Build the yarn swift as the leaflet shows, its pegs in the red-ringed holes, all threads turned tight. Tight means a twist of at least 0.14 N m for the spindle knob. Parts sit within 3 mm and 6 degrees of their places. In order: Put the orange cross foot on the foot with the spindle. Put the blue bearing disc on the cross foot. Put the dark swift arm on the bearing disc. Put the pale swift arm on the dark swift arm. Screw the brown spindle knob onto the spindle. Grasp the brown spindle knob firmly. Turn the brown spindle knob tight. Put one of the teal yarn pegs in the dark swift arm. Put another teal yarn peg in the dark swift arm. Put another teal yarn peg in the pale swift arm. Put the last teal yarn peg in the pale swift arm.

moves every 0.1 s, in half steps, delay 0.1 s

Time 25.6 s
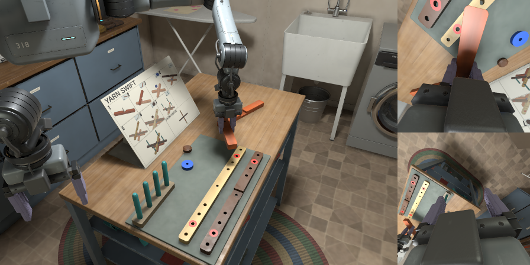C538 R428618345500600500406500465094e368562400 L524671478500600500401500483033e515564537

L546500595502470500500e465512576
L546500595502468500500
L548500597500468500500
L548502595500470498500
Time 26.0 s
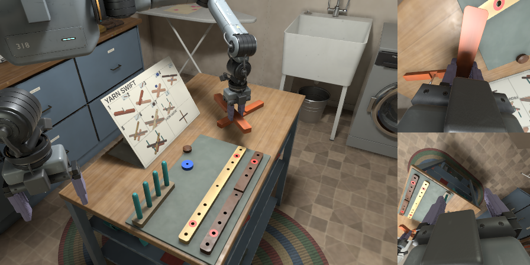C538 R428618345500600500406500465094e368562400 L535671499499600500408499460033e508565554

L546504595502470498500
L548506593502472500500e474504532
L546510591500478500500
L539516581500486500500
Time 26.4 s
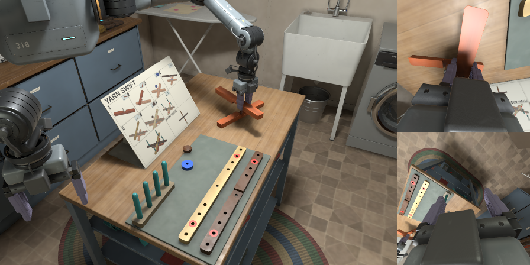C538 R428617345500600500406500465094e368562400 L545673520499600500419500441033e501566564

L528520558
L516518533502498500500
L507512512
L502504504
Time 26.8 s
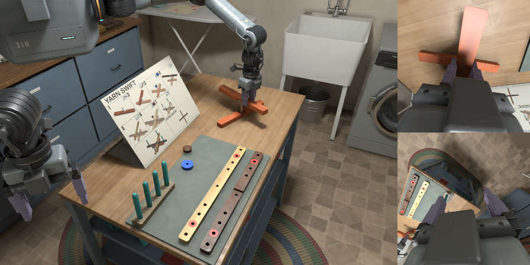C538 R428618345500600500406500465094e368562400 L551677531499600501422500437033e501566565

hold
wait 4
L502502500
L504504498498500500500
L504508498
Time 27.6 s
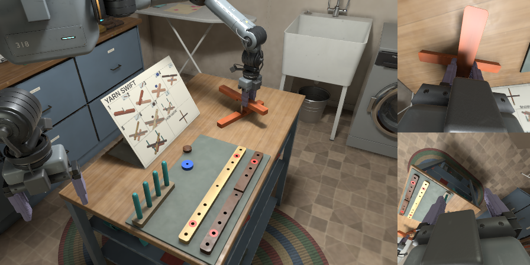C538 R428618345500600500406500465094e368562400 L551677531499600501422500437033e501566565

L500510500
L500510500
L500510500
L500510500
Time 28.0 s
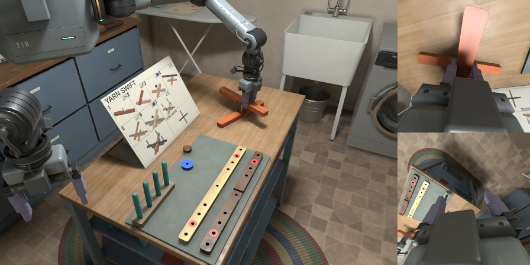C538 R428618345500600500406500465094e368562400 L551679531499600500422499437033e502566564

L500510500
L502510500
L500510500
L500510500
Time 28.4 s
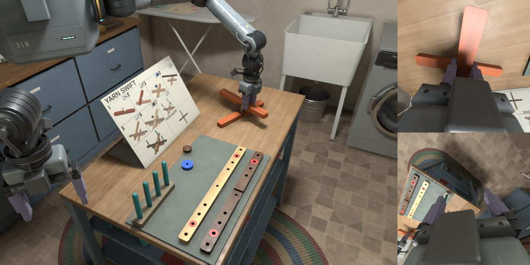C538 R428618345500600500406500465094e368562400 L552682531499600500422500437033e502567562

L500510500
L500510500
L500510500
L500510500
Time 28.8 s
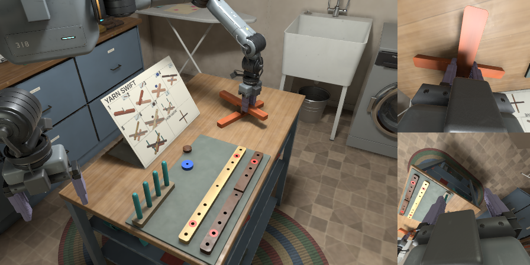C538 R428618345500600500406500465094e368562400 L551684531499600500422499437033e503567561

L500510500
L500510500
L500510500
L500510500e507494490
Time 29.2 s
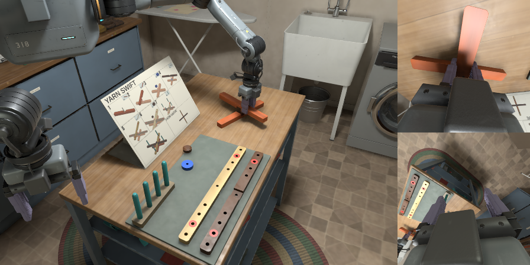C538 R428618345500600500406500465094e368562400 L551687531499600500422499437033e504567560

L500510500e509488487
L500510500e509492487
L502510500e509496487
L500510500e507496488
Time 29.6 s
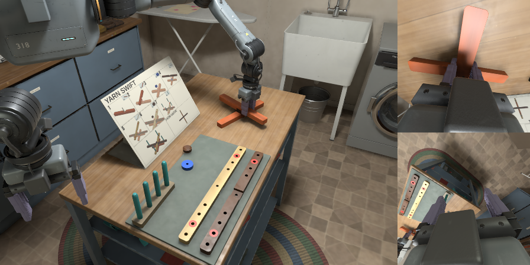C538 R428617345500600500406500465094e368562400 L551689531499600500422499437033e506566557

L500510500e505494488
L500510500e507494486
L500510500e509494485
L500510500e509500487
